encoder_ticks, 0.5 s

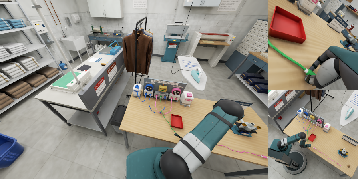R joints 59 63 133 -53 2, 266 -314 815, 2 1 -100, 49 -87 0, 4, tips 16 32 124, 16 59 125, 7 43 68. Torso joints 769. Base. Camera 22 167 1726, 72 -5 -69, -7 -100 0
2721,2763,3556,1450,2068,4,16,32,124,16,59,125,7,43,68,769,0,0,2048

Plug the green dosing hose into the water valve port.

2697,2765,3552,1448,1943,0,16,36,123,17,55,124,7,44,64,768,0,0,2048
